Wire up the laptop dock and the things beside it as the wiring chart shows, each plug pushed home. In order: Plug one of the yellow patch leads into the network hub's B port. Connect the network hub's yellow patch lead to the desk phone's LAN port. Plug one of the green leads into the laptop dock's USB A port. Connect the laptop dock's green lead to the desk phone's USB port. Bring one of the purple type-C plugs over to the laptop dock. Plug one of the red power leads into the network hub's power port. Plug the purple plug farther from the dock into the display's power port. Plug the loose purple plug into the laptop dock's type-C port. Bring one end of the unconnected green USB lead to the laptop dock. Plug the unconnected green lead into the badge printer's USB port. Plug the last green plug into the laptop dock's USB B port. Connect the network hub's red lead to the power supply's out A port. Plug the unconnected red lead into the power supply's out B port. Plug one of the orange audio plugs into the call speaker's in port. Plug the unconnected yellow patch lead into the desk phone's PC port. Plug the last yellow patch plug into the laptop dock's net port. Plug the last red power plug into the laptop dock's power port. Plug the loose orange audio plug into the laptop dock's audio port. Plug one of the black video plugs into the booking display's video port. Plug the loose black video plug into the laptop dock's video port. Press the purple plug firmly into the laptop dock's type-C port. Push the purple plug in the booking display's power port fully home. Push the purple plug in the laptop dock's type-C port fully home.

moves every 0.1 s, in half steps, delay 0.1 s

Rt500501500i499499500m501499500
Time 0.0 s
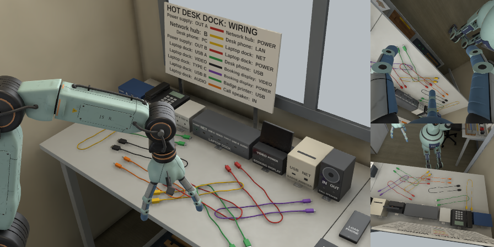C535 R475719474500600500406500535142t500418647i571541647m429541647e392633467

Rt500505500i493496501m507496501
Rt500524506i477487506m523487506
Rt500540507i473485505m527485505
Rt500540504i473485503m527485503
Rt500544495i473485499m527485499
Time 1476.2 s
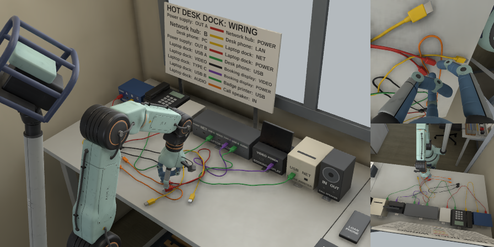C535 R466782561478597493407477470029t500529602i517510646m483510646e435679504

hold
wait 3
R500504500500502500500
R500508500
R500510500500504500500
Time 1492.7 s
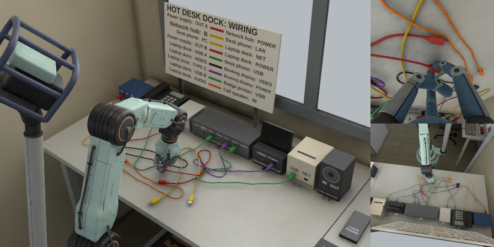C535 R461785584479597510413477543019t500529602i512503648m489503648e438682512

R485490534501510502500
R485494539503512501500
R487496542500512500500
R488498544500512500500
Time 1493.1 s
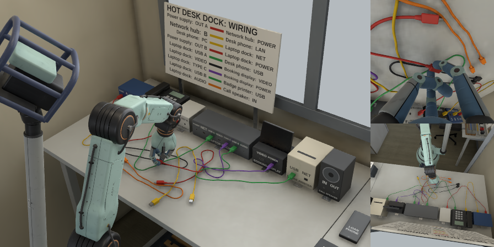C535 R458783592480597512417477550019t500528602i512503648m489503648e438683514

R489500545500514500500
R490500543500514500500
R491500540501514502500
R491500540503512501500
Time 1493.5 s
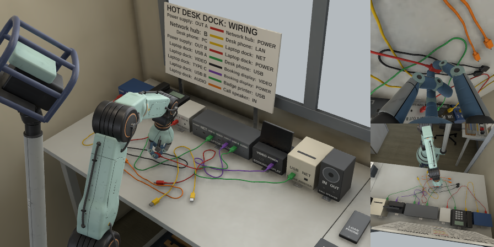C535 R456783602481597513422477558019t500529602i512503648m489503648e439685520

R493498536502512499500
R493500532500510500500
R493500527500510500500
R494500522502508499500
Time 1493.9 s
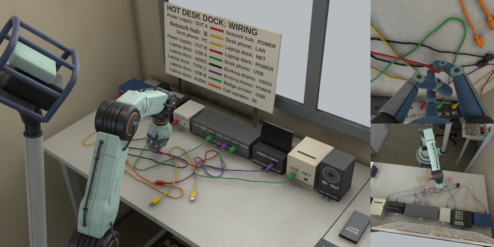C535 R454783610483597515427477565019t500528602i512503648m489503648e439688524

R495500512
R499500505
hold
R500500500500502500500
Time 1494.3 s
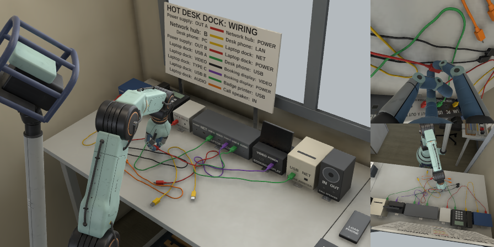C535 R454783612483597516429477566019t500529602i512503648m489503648e439689526

hold
hold
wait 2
R495496507
R487494514
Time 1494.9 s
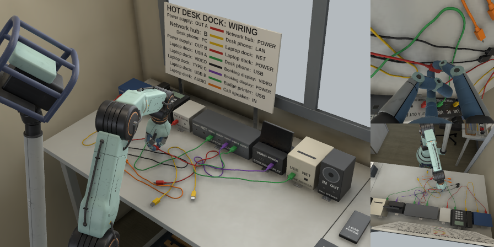C535 R454783612484597516429477567019t500529602i512503648m489503648e439689526

R483494519
R483494522
R482492524
R478492526
